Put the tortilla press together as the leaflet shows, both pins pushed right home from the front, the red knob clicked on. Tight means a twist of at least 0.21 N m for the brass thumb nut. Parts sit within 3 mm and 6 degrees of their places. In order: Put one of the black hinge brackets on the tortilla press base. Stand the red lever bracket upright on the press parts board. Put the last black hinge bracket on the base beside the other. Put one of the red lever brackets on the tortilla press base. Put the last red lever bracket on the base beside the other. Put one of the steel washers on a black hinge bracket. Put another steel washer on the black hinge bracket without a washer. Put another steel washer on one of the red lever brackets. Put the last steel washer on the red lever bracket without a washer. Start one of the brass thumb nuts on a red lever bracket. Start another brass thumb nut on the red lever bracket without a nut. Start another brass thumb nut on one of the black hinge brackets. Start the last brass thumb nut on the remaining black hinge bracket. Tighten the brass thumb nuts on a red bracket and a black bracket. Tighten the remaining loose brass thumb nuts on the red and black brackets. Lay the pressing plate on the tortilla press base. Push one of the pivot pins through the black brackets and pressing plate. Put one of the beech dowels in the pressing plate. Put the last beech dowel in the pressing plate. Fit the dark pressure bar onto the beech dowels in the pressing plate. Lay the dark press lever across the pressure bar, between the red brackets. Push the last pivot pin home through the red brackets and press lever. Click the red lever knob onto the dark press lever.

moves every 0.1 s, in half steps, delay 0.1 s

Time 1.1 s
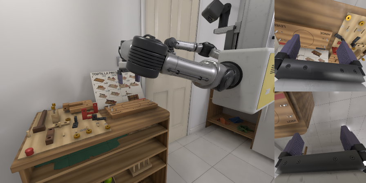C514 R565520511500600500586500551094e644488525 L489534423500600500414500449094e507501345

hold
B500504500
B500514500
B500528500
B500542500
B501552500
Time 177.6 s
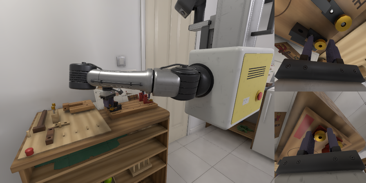C514 R517580495500600500600500490035e598530505 L449580455500600500457500410035e447518375

R500500500500390500500 L500500500500390500500
R500500500500388500500 L500502500500388500500e501496502
R500500500500388500500 L500500500500388500500
R500500500500394500465 L500498500500396500465
R500500500500432500500 L500500500502432499500
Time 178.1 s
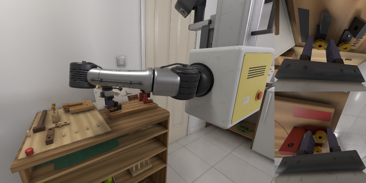C514 R517580495500600500558500582035e598529505 L449580455500600500557500418035e447517375

R500500500500474500500 L500502500500472500500
R500500500500494500500 L500502500500494500500
L500500500
hold
hold
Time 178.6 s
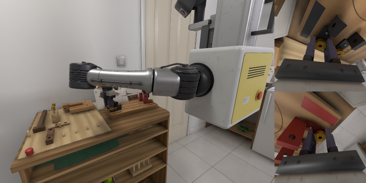C514 R517580495500600500530500596027e598529505 L449580455500600500580500439025e447518375

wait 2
R500500500500548500500 L500500500500548500500e501494502
R500500500500594500500 L500500500500594500500
R500500500500610500500 L500500500500610500500
R500500500500612500500 L500500500500612500500
R500500500500612500500 L500500500500612500500e500500500
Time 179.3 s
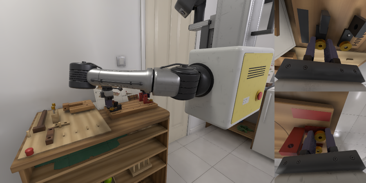C514 R517580495500600500575500566027e598529505 L449580455500600500536500407025e447518375

R500500500500612500500 L502500499500612500500
R500500500500612500500 L502500499500612500500
R500500500500612500500 L502500499500612500500e500500500
R500500500500610500500 L502500499500610500500
R500500500500612500500 L501500497500612500500
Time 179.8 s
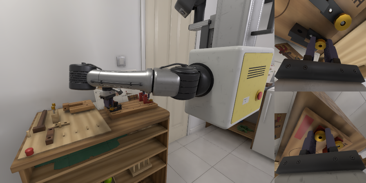C514 R517580495500600500594500467027e598530505 L449580455500600500437500423025e447518375

R500500500500612500500 L501500497500612500500e500498500
R500500500500612500500 L501500497498612501500
R500500500500612500500 L499500498498612501500
R500498500500612500500 L499498498500612500500
R500498500500612500500 L499498498500612500500e500498500
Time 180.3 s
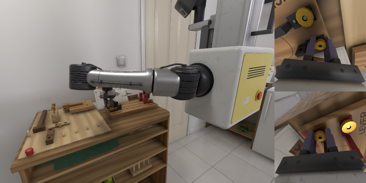C514 R517580495500600500529500404027e598532505 L449580455500600500400500506025e447519375

R500498500500612500500 L499498498498612501500
R500498500500612500500 L499498498500612500500
R500498500500612500500 L499498498500612500500e500500500
R500498500500612500500 L499498498500612500500
R500498500500612500500 L499498498500612500500
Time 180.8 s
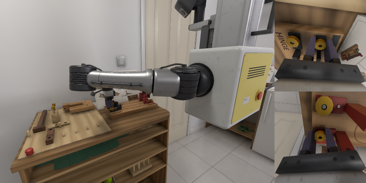C514 R517580495500600500431500428027e598533505 L449580455500600500456500590025e447519375

R500498500500612500500 L499498498500612500500e500498500
R500498500500612500500 L499498498500612500500
R500498500500612500500 L500498500500612500500
R500498500500612500500 L500498500500612500500e500502500
R500498500500610500500 L500498500500612500500
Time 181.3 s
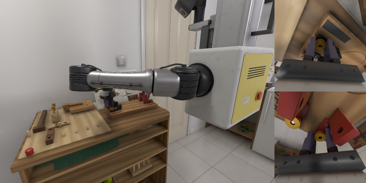C514 R517580495500600500406500535027e598536505 L449580455500600500565500576025e447520375

R500498500500604500510 L500498500500604500510e500496500
R500498500500568500508 L500498500500566500500
R500498500500528500500 L500498500500528500500
hold
hold
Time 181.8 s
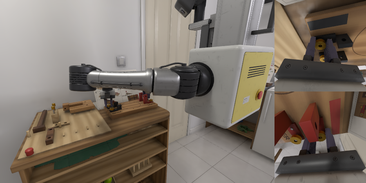C514 R517580495500600500452500588027e598537505 L449580455500600500599500515025e447520375

hold
hold
hold
hold
R500500500500454500500 L500500500500454500500
R500500500500406500500 L500500500500406500500
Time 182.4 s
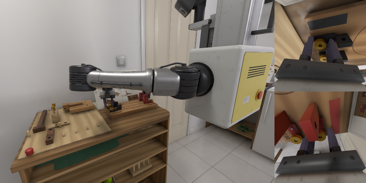C514 R517580495500600500449500586035e598537505 L449580455500600500598500517035e447520375

R500500500500390500500 L500500500500390500500e501494502
R500500500500390500500 L500500500500388500500
R500500500500388500500 L500498500500388500500
R500498500500388500500 L500500500500388500500
R500500500500388500500 L500502500500388500500e501494502
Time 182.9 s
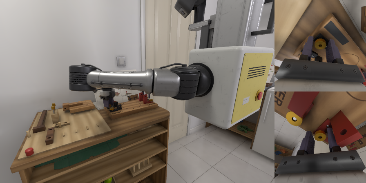C514 R517580495500600500400500501035e598535505 L449580455500600500535500594035e447520375

R500500500500388500500 L500500500500388500500
R500500500500388500500 L500498500500388500500
R500498500500388500500 L500500500498388501500
R500500500500388500500 L500500500500388500500e500498500
R500500500500388500500 L500500500500388500500
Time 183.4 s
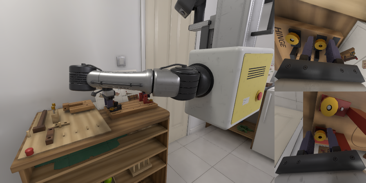C514 R517580495500600500450500414035e598533505 L449580455500600500436500577035e447519375

R500500500500388500500 L500500500500388500500e501492502
R500500500500388500500 L500500500500390500500
R500500500500388500500 L500498500500388500500
R500500500500390500500 L500500500500388500500
R500500500500388500500 L500500500500388500500e501494502
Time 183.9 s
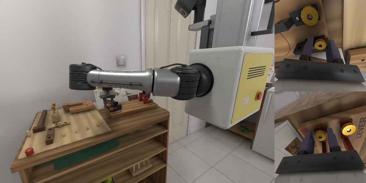C514 R517580495500600500541500409035e598531505 L449580455500600500400500493035e447519375

R500500500500388500500 L500500500500388500500
R500500500500388500500 L498500501500388500500
R500500500499388498500 L499502498500388500500
R500500500499388498500 L500500500500388500500e501492502
R500498500500388500500 L500500500500388500500
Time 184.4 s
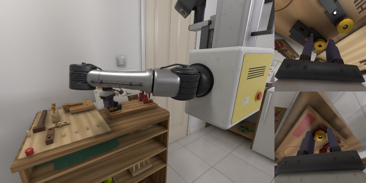C514 R517580495500600500600500490035e598530505 L449580455500600500457500410035e447519375

R500500500500388500500 L500498500500388500500
R500502500500388500500 L502502499500388500500
R500500500498388501500 L500500500500388500500e501496502
R500500500500396500465 L500500500500396500465
R498500501500434500500 L500498500500434500500
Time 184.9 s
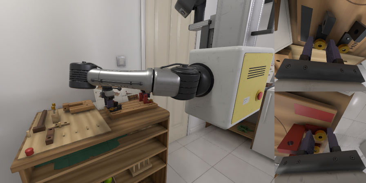C514 R517580495500600500549500587035e598529505 L449580455500600500565500424035e447518375

R500500500500474500500 L500500500500474500500
R500500500500494500500
L500500500
L500500500500500500500
hold
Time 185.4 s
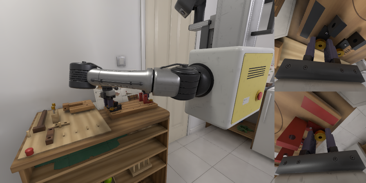C514 R517580495500600500530500595027e598529505 L449580455500600500579500439025e447517375

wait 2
R500500500500546500500 L500500500500546500500
R500500500500592500500 L500500500500594500500e500498500
R500500500500610500500 L500500500500610500500
R500500500500612500500 L500500500500612500500
R500500500500612500500 L502500499500612500500e500500500
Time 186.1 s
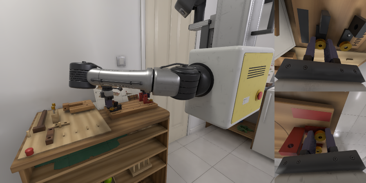C514 R517580495500600500575500566027e598529505 L449580455500600500536500407025e447518375

R500500500500612500500 L502500499500612500500
R500500500500612500500 L502500499500612500500
R500500500500612500500 L502500499500612500500e500500500
R500500500500612500500 L502500499500612500500
R500500500500612500500 L501500497500612500500
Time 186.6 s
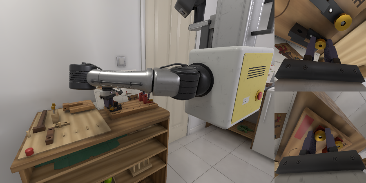C514 R517580495500600500597500478027e598530505 L449580455500600500445500416025e447518375

R500500500500612500500 L501500497500612500500e500498500
R500500500500612500500 L501500497500612500500
R500500500500612500500 L499500498500612500500
R500500500500612500500 L499500498498612501500
R500500500500612500500 L499500498498612501500e500500500
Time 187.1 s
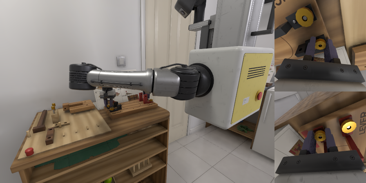C514 R517580495500600500519500402027e598532505 L449580455500600501401500517025e447519375

R500500500500612500500 L499500498500612500500
R500500500500612500500 L499500498500612500500
R500500500500612500500 L499500498498612501500e501496502
R500500500500612500500 L499500498498612501500
R500500500500612500500 L499500498500612500500
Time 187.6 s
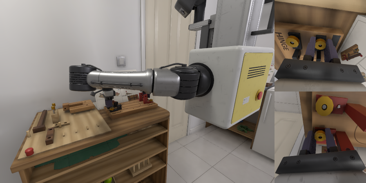C514 R517580495500600500424500435027e598533505 L449580455500600500466500594025e447519375

R500500500500612500500 L499500498500612500500
R500500500500612500500 L499500498500612500500e500500500
R500500500500612500500 L500500500500610500500
R500500500500612500500 L500500500500612500500
R500500500500612500500 L500500500500612500500e500500500
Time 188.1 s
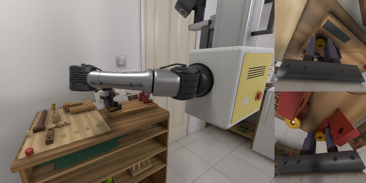C514 R517580495500600500406500534027e598536505 L449580455500600500564500577025e447520375

R500500500500604500510 L500500500500606500510
R500500500500568500508 L500500500500568500500
R500500500500528500500 L500500500500528500500
hold
hold
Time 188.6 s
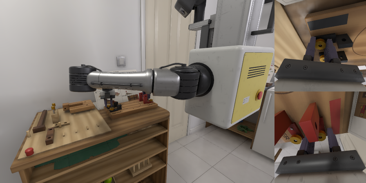C514 R517580495500600500453500588035e599537505 L449581455500600500599500514025e447520375

hold
hold
hold
hold
R500500500500454500500 L500500500500454500500e501492502
R500500500500406500500 L500500500500406500500
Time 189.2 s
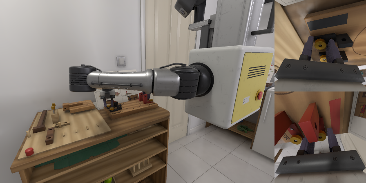C514 R517580495500600500453500588035e598537505 L449581455500600500599500513035e447520375

R500500500500390500500 L500498500500390500500
R500500500500390500500 L500500500500388500500
R500500500500388500500 L500500500500388500500e500498500
R500500500500388500500 L500500500500388500500
R500500500500388500500 L500500500500388500500e501492502
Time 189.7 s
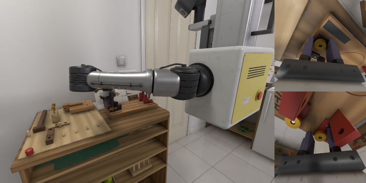C514 R517580495500600500401500511035e598535505 L449581455500600500545500589035e447520375

R500500500500388500500 L500502500500388500500
R500498500500388500500 L500498500500388500500
R500498500500388500500 L500500500498388501500
R500500500500388500500 L500500500500388500500e500498500
R500500500500388500500 L500500500500388500500
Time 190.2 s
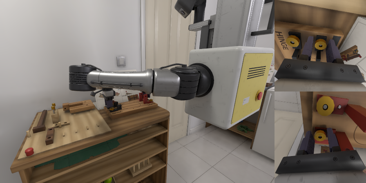C514 R517580495500600500433500426035e598533505 L449580455500600500453500588035e447520375

R500500500500388500500 L500500500500388500500e501494502
R500500500500388500500 L500500500500388500500
R500500500498388501500 L500498500500388500500
R500500500498388501500 L500500500500388500500e500498500
R501500502500388500500 L498502501500388500500
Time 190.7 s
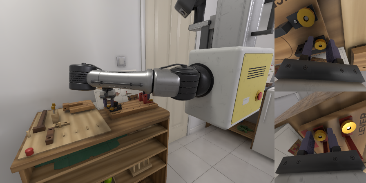C514 R517580495500600500541500409035e598531505 L449580455500600500400500493035e447519375

R501500502500388500500 L500500500500388500500e501492502
R500500500500388500500 L500500500500388500500
R500500500500388500500 L500498500500390500500
R500500500500388500500 L500500500500388500500
R500500500500388500500 L500500500500388500500e501494502
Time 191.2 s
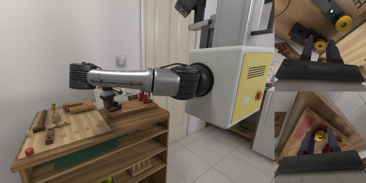C514 R517580495500600500600500491035e598530505 L449580455500600500457500410035e447518375

R500500500500390500500 L500500500500388500500
R500500500500388500500 L500498500500388500500
R500500500500388500500 L500500500500388500500
R500500500500396500465 L499502498500396500465e500498500
R500500500500432500500 L500502500500434500500
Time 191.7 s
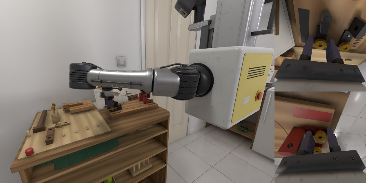C514 R517580495500600500557500582035e598529505 L449580455500600500557500418035e447518375

R500500500500472500500 L500500500500472500500
hold
hold
hold
hold
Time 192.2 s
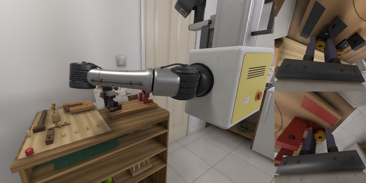C514 R517580495500600500529500596027e598529505 L449581455500600500580500440025e447518375

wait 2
R500500500500544500500 L500500500500542500500
R500500500500590500500 L500500500500584500500e500500500
R500500500500606500500 L500500500500598500500
R500500500500608500500 L500500500500600500500
R500500500500608500500 L500500500500600500500e500500500
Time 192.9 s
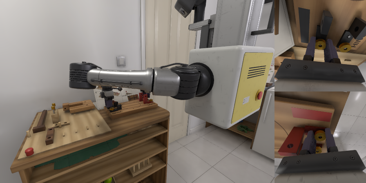C514 R517580495500600500566500575027e598529505 L449581455500600500550500413025e447518375

R500500500500608500500 L500500500500600500500
R500500500500608500500 L500500500500600500500
R500500500500608500500 L500500500500600500500e500502500
R500500500500608500500 L500500500500600500500
R500500500500608500500 L500500500500600500500
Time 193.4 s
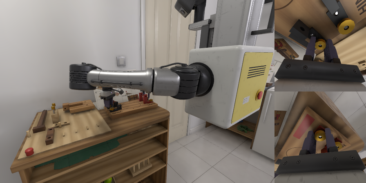C514 R517580495500600500596500473027e598530505 L449581455500600500451500413025e447518375

R500500500500608500500 L500500500500600500500e500500500
R500500500500606500500 L499500498499600498500
R500500500500608500500 L499500498499600498500
R500500500500608500500 L499500498500598500500e500500500
R500500500500608500500 L499500498500598500500
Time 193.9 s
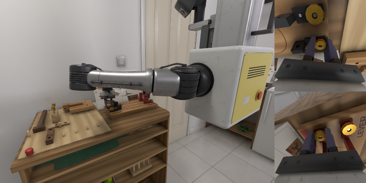C514 R517580495500600500538500407027e598532505 L449581455500600500402500480025e447519375

R500500500500608500500 L499500498500600500500
R500500500500608500500 L499500498500600500500e500498500
R500500500500608500500 L499500498500600500500
R500500500500606500500 L499500498500600500500
R500500500500606500500 L499500498500600500500e500500500
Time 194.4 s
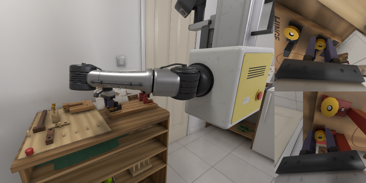C514 R517580495500600500433500426027e598533505 L449581455500600500432500573025e447519375

R500500500500608500500 L499500498500600500500
R500500500500608500500 L499500498500600500500
R500500500500608500500 L499500498500600500500e500500500
R500500500500602500500 L499500498500594500500
R499502498500564500500 L500500500500560500500
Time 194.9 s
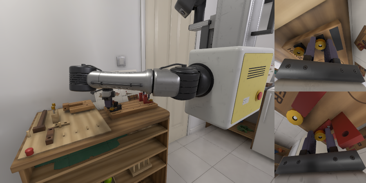C514 R517580495500600500401500516026e598536505 L449581455500600500518500598025e447520375

L500500500500524500500
R499502498500506500500
hold
hold
R499502498500502500510 L499500498500504500510
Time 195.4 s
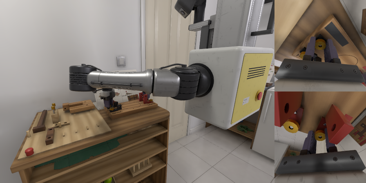C514 R517580495500600500410500543025e598536505 L449581455500600500542500591026e447520375

hold
hold
hold
R500496500 L500498500
R501482502 L501484502
R501472502 L501472502
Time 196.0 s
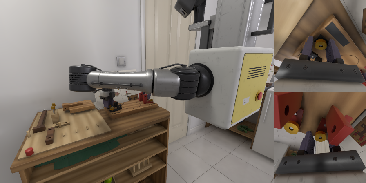C514 R517581495500600500410500543035e598536505 L449581455500600500543500590036e447520375

R498480501 L500480500
hold
hold
R502500499
L500498500
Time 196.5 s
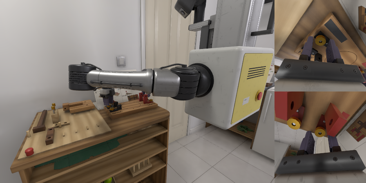C514 R517577495500600500410500544035e598534505 L449577455500600500543500590036e447519374

R500494500e500492500 L500492500e501488502
R500484500e500482500 L500484500e501480502
R498472501e500472500 L500474500e501472502
R498464501e500466500 L500464500e500468500
R500456500e500460500 L500454500e500462500
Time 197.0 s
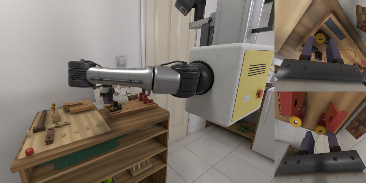C514 R517573495500600500410500544035e598531505 L449573455500600500543500590036e447515374

R500452500e500456500 L500452500e500458500
R500456500e500458500 L500458500e501458502
R500460500e500462500 L500462500e501462502
R500466500e500466500 L500468500e499466503
R500462500e500462500 L500462500e501462502
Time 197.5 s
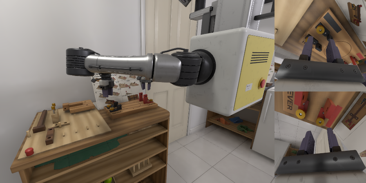C514 R517562495500600500410500544035e598519505 L449562455500600500543500590036e447504374

R500464500e500464500 L500464500e500464500
R500466500e500466500 L500464500e500466500
R500466500e500464500 L500464500e500464500
R500464500e500464500 L500464500e501464502
R500466500e500468500 L500468500e499468503
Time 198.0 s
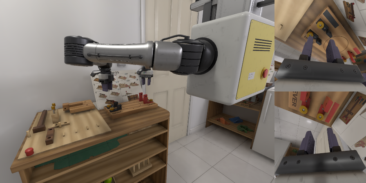C514 R517552495500600500410500544035e598510505 L449552455500600500543500590036e447494374

R500464500e500464500 L500464500e500464500
R500466500e500464500 L500466500e500464500
R500464500e500464500 L500466500e500464500
R500462500e500462500 L500462500e500462500
R500462500e500462500 L500460500e500462500
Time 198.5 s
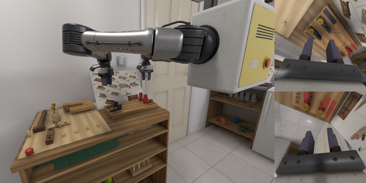C514 R517543495500600500410500544035e598500505 L449543455500600500543500590036e447484374

R500464500e500464500 L500464500e500464500
R500464500e500464500 L500466500e500464500
R500466500e500464500 L500466500e500464500
R500464500e500464500 L500464500e500464500
R500468500e500466500 L500468500e500464500
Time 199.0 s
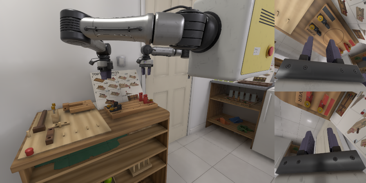C514 R517532495500600500410500544035e598490505 L449532455500600500543500590036e447474374

R500476500e500470500 L500476500e498470501
R500486500e500480500 L500486500e498480501
R500496500
hold
hold
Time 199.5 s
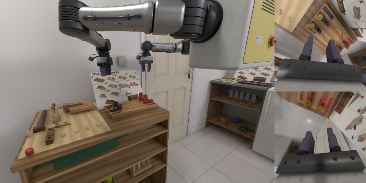C514 R517526495500600500410500544035e598484505 L449527455500600500543500590036e447468374

hold
hold
B500503498
B500511492
B500523482
